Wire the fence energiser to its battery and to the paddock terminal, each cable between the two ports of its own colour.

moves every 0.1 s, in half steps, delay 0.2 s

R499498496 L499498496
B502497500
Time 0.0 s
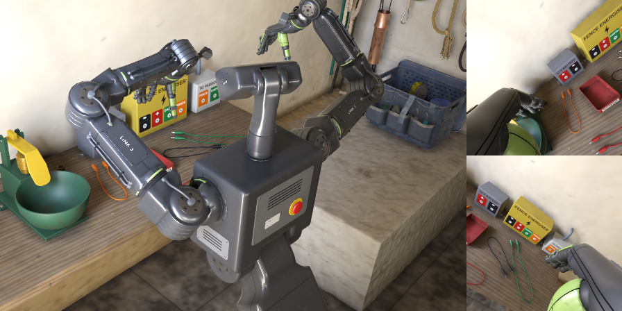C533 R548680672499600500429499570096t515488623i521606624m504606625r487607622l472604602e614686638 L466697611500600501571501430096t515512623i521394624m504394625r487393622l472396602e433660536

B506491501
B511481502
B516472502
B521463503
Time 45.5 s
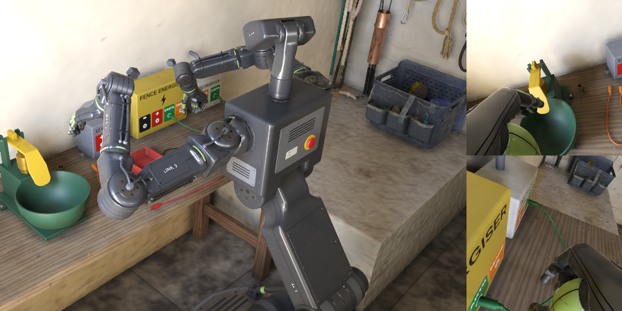C533 R481768739474596512578514561017t515525625i515569625m506544574r490540566l478540558e546699723 L425713595507598516592500462096t515512623i521394624m504394625r487393622l472396602e456700511

R518488497499506498500l501499501
hold
hold
hold
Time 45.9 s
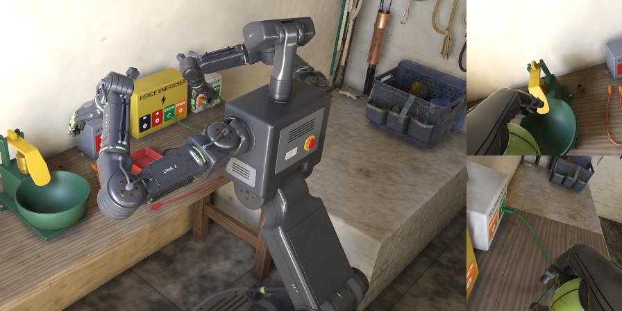C533 R489763739478596515585512552016t515525625i515568625m506544574r490540566l478539559e551697725 L425713595507598516592500462096t515512623i521394624m504394625r487393622l472396602e455701511

B500502503
B500509513
B499520528
B499530543
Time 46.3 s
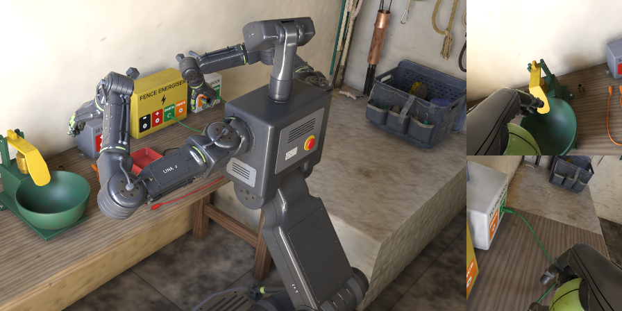C533 R488763738478596514584512553016t515525625i515568625m506544574r490540566l479539560e550697725 L425713594507599516593500463096t515512623i521394624m504394625r487393622l472396602e456701510

B498539554
B497545563
B496549569
B496551573
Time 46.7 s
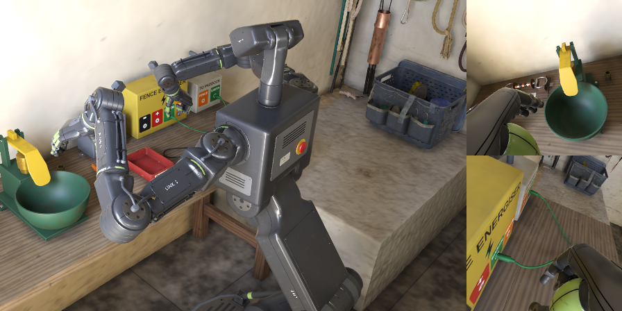C533 R462764717476597511576512564016t515525625i515568625m506544574r490540566l479539560e529697715 L418713566504599517597500476096t515512623i521394624m504394625r487393622l472396602e460701491

B496551572
B496548569
B497543562
B497537553
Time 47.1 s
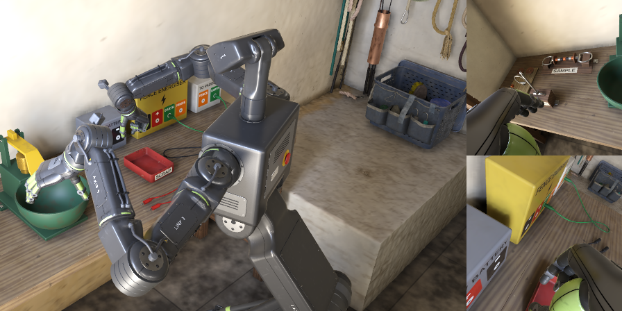C533 R427763677474597506561511579016t515525625i515568625m506544574r490540566l479539560e493696690 L417713520501598517600500497096t515512623i521394624m504394625r487393622l472396602e474701456

B498528541
B499519527
B500509513
hold
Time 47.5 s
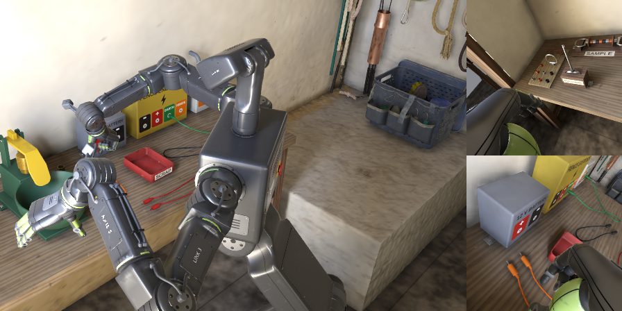C533 R409763646474597502549511587016t515525625i515568625m506544574r490540566l479539560e471697666 L422713489498598518599500512096t515512623i521394624m504394625r487393622l472396602e489701432

hold
hold
hold
hold
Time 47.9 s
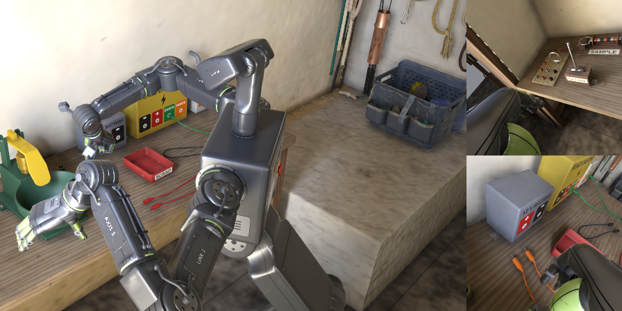C533 R408764645474596501548512587016t515525625i515568625m506544574r490540566l479539560e468697662 L423713488498599517599500513096t515512623i521394624m504394625r487393622l472396602e491701429

hold
hold
hold
R505504511502506499500
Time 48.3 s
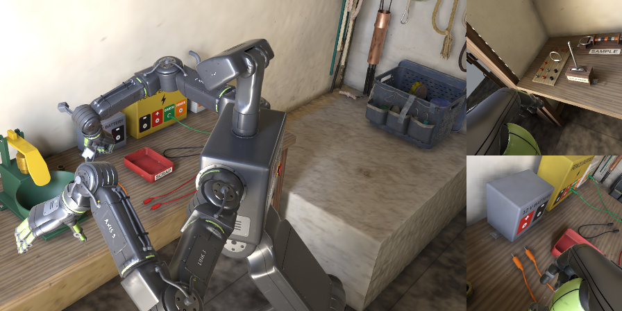C533 R408763643474596502547511587016t515525625i515568625m506544574r490540566l479539560e468697662 L423713487498598517599500513096t515512623i521394624m504394625r487393622l472396602e492701429

R510510522503514497500
R514518538503526497500
R517528555505538495500
R520534567506544492500e500542500 L502498501
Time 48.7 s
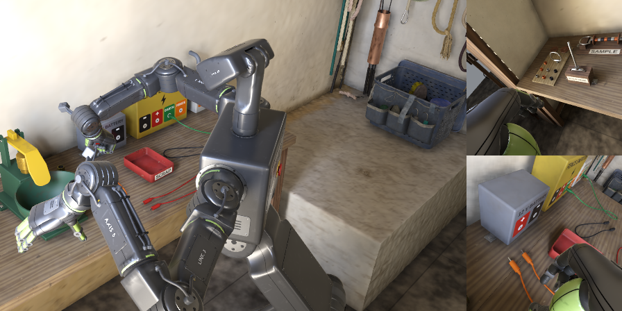C533 R409765647475597505554509584016t515525625i515568625m506544574r490540566l479539560e468697662 L423713487498598517599500513096t515512623i521394624m504394625r487393622l472396602e491701429

R519538568508546492500e504568499
R516542560507538494500e501568496
R513542546505528495500
R505530528503516497500
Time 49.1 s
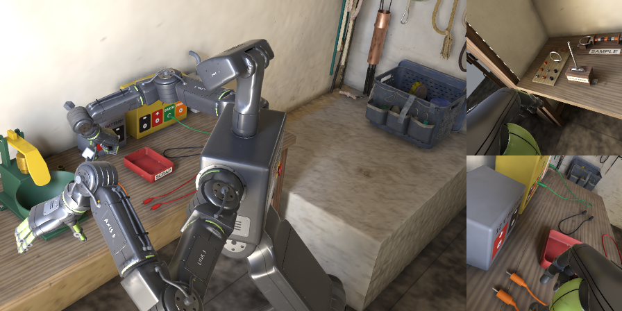C533 R413773661484598516578502562016t515525625i515568625m506544574r490540566l479539560e468707662 L423713487498598517599500513096t515512623i521394624m504394625r487393622l472396602e491701429

R501520512
hold
hold
hold
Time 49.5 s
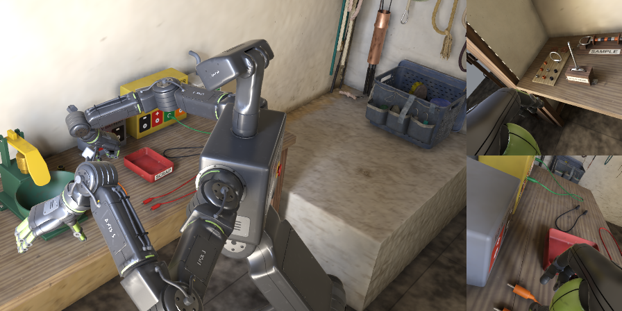C533 R414780666488598519584500554016t515525625i515568625m506544574r490540566l479539560e467713660 L423713487498598517599500513096t515512623i521394624m504394625r487393622l472396602e491701429

R500506508
R500514515
R499524519500502500500
R497530519
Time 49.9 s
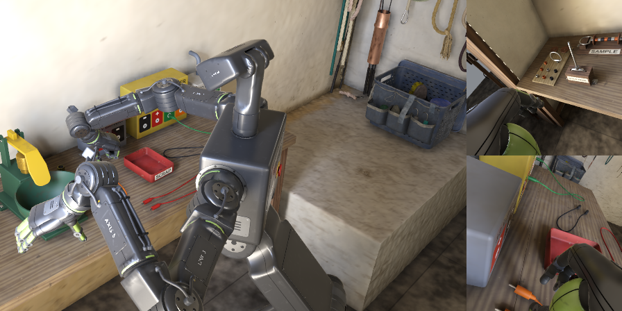C533 R413781667488597519584500554016t515525625i515568625m506544574r490540566l479539560e467714660 L423713487498598517599500513096t515512623i521394624m504394625r487393622l472396602e491701429

R498532515
R501530510
R501520504
R502512501
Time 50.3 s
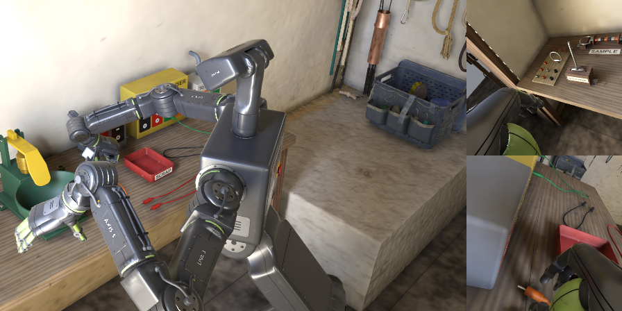C533 R413787670489598519585499553016t515525625i515568625m506544574r490540566l479539560e467717658 L423713487498598517599500513096t515512623i521394624m504394625r487393622l472396602e491701429

hold
hold
hold
Rt500505500i500495500
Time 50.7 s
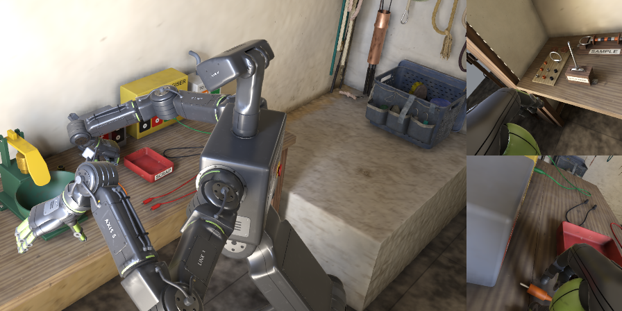C533 R412789670488597519584500554015t515526625i515568625m506544574r490540566l479539560e467719657 L423713487498598517599500513096t515512623i521394624m504394625r487393622l472396602e491701429

hold
Rt500506500i500495500
R505500503t499506500i500495500
Rt499507499i500495500
Rt499507499i500495500
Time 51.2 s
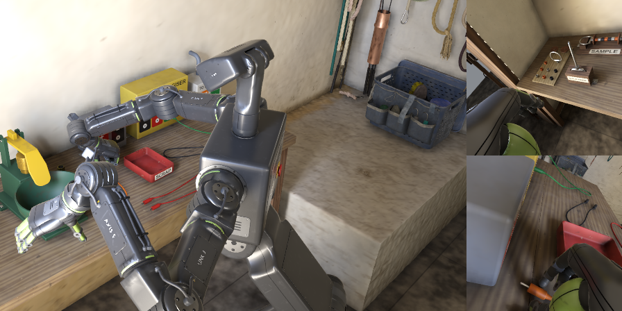C533 R412789670488597519584500554010t516529625i515563626m506544574r490540566l479539560e467719657 L423713487498598517599500513096t515512623i521394624m504394625r487393622l472396602e491701429

Rt500506500i501494500
R502500501t500503500
Rt501508497i502492497m500500499r500500499l500500499
Rt502516494i503484493m500500497r500500497l500500498
